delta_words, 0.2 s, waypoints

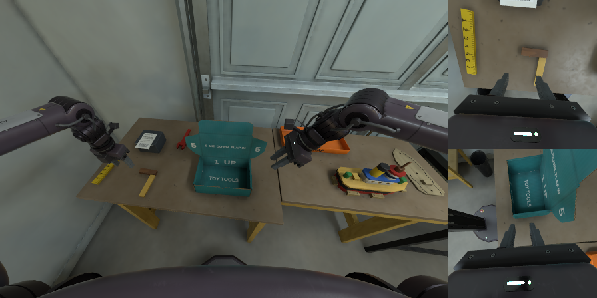R 184 438 319, -50 87 6, 12 1 99, 30. L -431 528 372, -1 100 6, 99 1 -14, 58. Base. Head 0 49. Camera 664, 0 75 66, 100 0 0

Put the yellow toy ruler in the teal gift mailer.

R right 5 down 1 near 2 ccw 7 L left 61 away 4 tipnear 2 cw 1 B500500500 E500499
